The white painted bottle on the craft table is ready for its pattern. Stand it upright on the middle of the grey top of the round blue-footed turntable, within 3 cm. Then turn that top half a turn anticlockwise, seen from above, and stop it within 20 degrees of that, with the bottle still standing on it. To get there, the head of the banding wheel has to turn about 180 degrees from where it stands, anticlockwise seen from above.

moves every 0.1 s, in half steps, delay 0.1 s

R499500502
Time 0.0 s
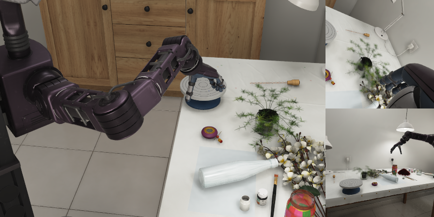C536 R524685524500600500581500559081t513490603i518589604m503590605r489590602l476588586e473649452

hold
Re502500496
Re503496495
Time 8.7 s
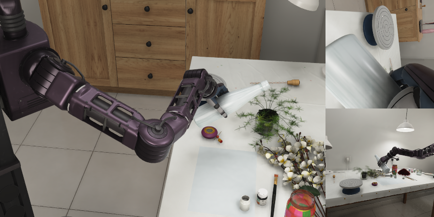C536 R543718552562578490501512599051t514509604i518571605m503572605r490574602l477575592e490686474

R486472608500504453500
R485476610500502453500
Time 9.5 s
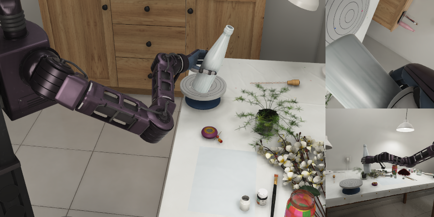C536 R539709600597522491508505600051t514509604i518571605m503572605r490574602l477575592e489704515

R488518600500490466500
R489520585501492473500e468500578
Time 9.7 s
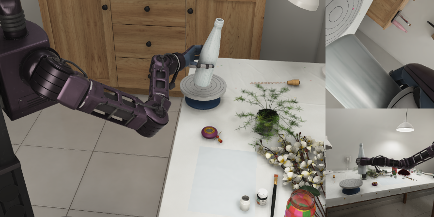C536 R538709611600508494506502600050t514509604i518571605m503572605r490574602l477575592e485706525

R490520570502494479500e470494568
R493520551501496485500
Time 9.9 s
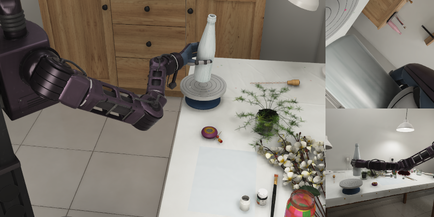C536 R536711621600497497503501600051t513509604i518571605m504572605r490574602l477575592e481706533

R496518537498498490500
R499510520
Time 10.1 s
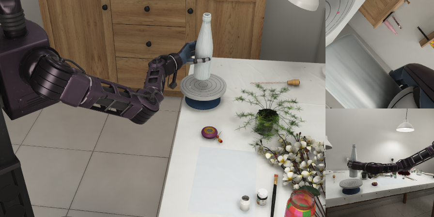C536 R536713627600491499501499600051t513509604i518571605m504572605r490574602l477575592e478706539

R498504508
hold
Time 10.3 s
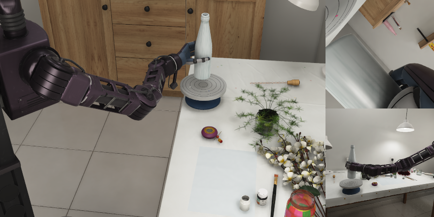C536 R535714630599489499501500600051t513508604i518571605m504572605r490574602l477575592e476705543

hold
hold
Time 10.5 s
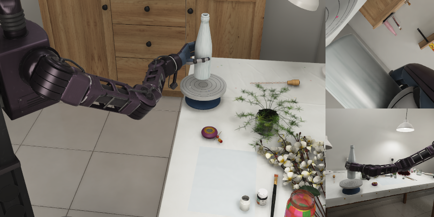C536 R536714630599489499501500600051t513508604i518571605m504572605r490574602l477575592e476705543

hold
R501510498498500499500
R503524499497500496500
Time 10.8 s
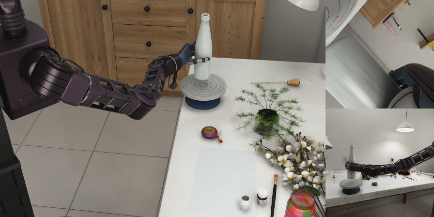C536 R536715630599489499501500600051t513508604i518571605m504572605r490574602l477575592e476705543

R503530499
R500526500496498498500
